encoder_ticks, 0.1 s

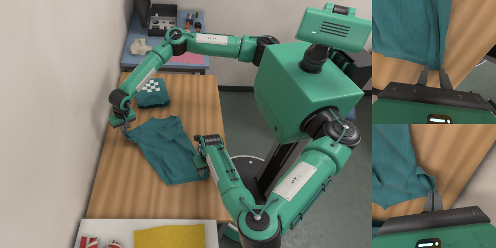R joints 90 26 -109 67 -85 70 -70, 739 -200 57, 6 0 -100, 94 35 5, 3. L joints 88 32 -110 123 76 -74 8, 420 91 44, -1 1 -100, -100 -8 0, 28. Torso joints 627. Base. Camera 684 582 999, -20 -62 -76, -97 25 5
3068,2346,808,2807,1084,2840,1249,3,3045,2406,793,3446,2915,1210,2143,28,627,0,0,2048

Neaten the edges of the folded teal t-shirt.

3068,2345,808,2806,1084,2841,1249,1,3027,2402,784,3435,2896,1219,2143,26,627,0,0,2048
